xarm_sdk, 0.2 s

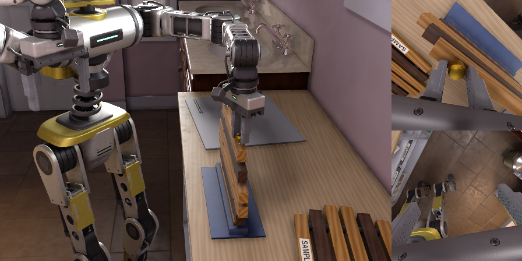R 336 -322 437, 0 0 -100, 0 -100 0, 110. L 545 27 272, 0 0 -100, -93 38 0, 28. Base. Camera 1054 -799 778, -55 70 -46, 78 62 1
right.set_servo_cartesian([335.5, -321.9, 437.4, -179.9, 0.0, 0.0])
right.set_gripper_position(850)
left.set_servo_cartesian([545.1, 27.2, 272.1, -180.0, 0.2, -112.1])
left.set_gripper_position(214)
base.move(0.0, 0.0, 0.0)

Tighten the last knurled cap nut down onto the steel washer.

right.set_servo_cartesian([335.7, -321.8, 437.3, -179.9, 0.0, 0.0])
left.set_servo_cartesian([545.0, 27.2, 271.7, -180.0, 0.2, -112.5])
left.set_gripper_position(262)
base.move(-0.1, 0.0, 0.0)
